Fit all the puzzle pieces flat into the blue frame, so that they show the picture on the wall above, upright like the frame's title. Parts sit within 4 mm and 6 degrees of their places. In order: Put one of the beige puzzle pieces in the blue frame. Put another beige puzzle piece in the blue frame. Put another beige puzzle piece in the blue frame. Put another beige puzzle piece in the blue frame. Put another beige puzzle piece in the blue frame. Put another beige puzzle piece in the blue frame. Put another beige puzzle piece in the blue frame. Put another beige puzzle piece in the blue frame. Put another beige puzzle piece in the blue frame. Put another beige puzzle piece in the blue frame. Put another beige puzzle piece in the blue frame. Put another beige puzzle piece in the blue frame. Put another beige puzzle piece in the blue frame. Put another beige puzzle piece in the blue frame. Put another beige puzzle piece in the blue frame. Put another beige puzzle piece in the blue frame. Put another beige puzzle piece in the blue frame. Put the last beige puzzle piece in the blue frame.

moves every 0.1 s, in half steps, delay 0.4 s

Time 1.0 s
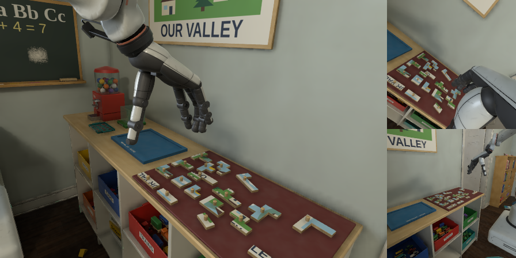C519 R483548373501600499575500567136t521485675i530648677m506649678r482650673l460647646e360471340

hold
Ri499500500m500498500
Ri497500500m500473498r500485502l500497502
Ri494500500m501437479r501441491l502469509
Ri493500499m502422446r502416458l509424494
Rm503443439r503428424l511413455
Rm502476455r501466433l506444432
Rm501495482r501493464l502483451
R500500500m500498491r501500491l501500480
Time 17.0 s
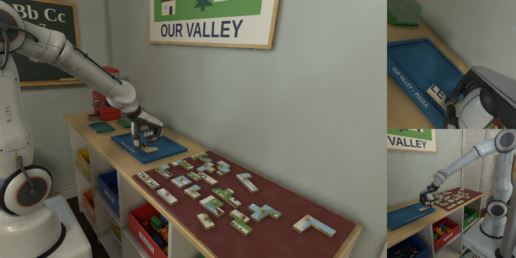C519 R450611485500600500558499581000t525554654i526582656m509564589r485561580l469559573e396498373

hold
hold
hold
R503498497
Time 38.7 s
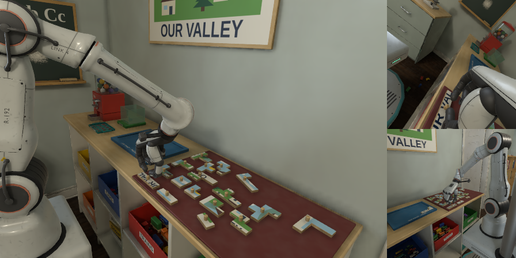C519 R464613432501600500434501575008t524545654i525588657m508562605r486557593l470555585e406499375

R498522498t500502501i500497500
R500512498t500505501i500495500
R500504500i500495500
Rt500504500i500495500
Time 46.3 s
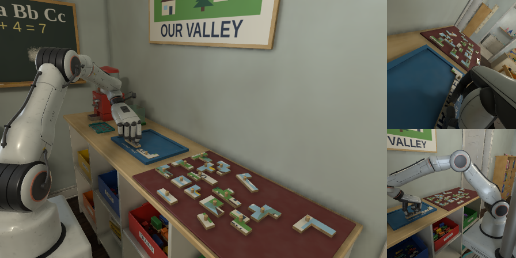C519 R431615507504600499569496428000t524550654i526578656m509564589r485561579l468560572e397521430

R500500490
R500498492
R501500496
hold
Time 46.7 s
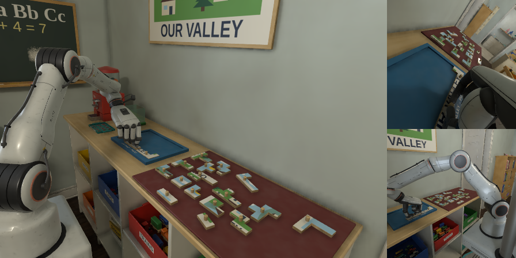C519 R431618506504600498570496428000t524550654i526578656m509564589r485561579l468560572e397521429

R500500498
hold
hold
Rt500503499i500497499
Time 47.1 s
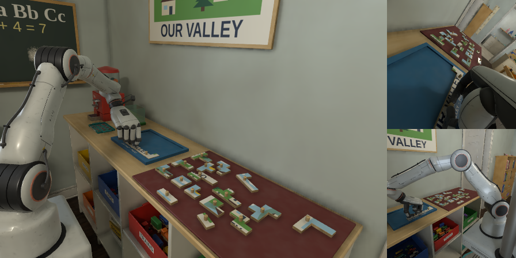C519 R431618505504600499570496428000t524550654i526578656m509564589r485561579l468560572e397521429

R499496496t500499500i500499500
Ri500501500
R500496498t500498500i500502500
R500496498t500498500i500503500
R500492498t500501500i500499500
R500482498t500496500i499505500m500500502r500499501l500499501
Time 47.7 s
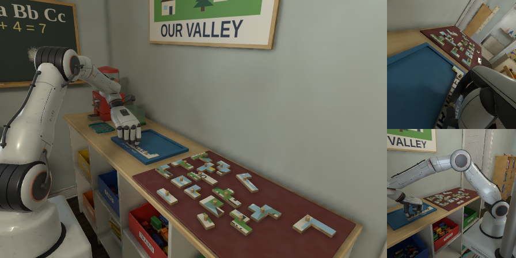C519 R431618505504600498570496428000t524549655i526578657m509564589r485561579l468560572e397521429

R502472498t500497500i499507500m500499508r500498506l501497504
R503462497500498500500t500498500m500499508r500498505l502496506
R509458496500496500500m500500508r500498509l501498505
R529466491500488500500m499500508r500500506
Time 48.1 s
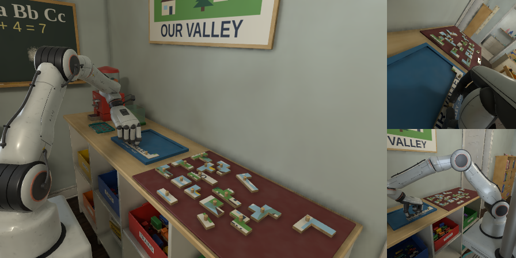C519 R431617505504600498570496428004t524547655i526580657m509564589r485561579l468560572e397520429

R550478484500478502500m499499507r500500505l501500502
R575488477500466502500m500499505r500500503l501500502
R596494472500456502500m500500503r500500503l501500502
R612498468500450502500l500500502
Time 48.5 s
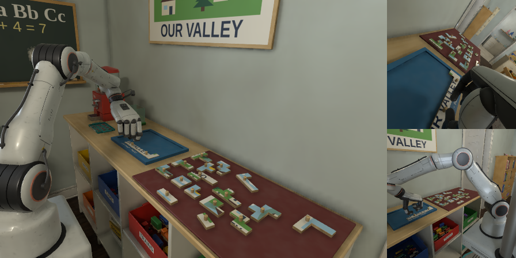C519 R432609505504600499572496430009t524545655i525587657m509563598r486558587l469556578e397517425

R618498467502448500500r500499502l500500502
R623498465502446500500m500500501l500500502
R621498466502446500500r500499501l501500502
R621496466502444500500l501500502
